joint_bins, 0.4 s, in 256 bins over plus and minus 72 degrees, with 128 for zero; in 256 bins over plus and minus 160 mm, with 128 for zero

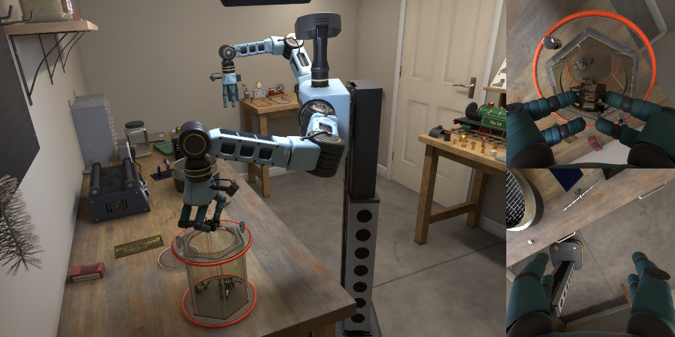R joints -15 133 23 99 -49 87 -68, 438 -332 300, -1 0 -100, 1 -100 0, 112, tips 19 -66 131, 19 66 131, -19 66 131, -19 -66 131. L joints 105 94 -88 78 -94 105 59, 353 621 201, 1 -1 -100, 24 97 -1, 28, tips 19 22 108, 19 -23 109, -19 -14 105, -19 14 105. Torso joints 752. Base. Camera 139 1324 642, 12 -92 -38, -99 -11 -6

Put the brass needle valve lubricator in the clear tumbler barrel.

128 128 128 128 128 128 128 255 128 128 128 128 128 128 128 128 128 128 128 128 123 130 125 129 130 120 128 30 128 130 130 128 124 131 128 128 128 128 128 128 128 128 128 128
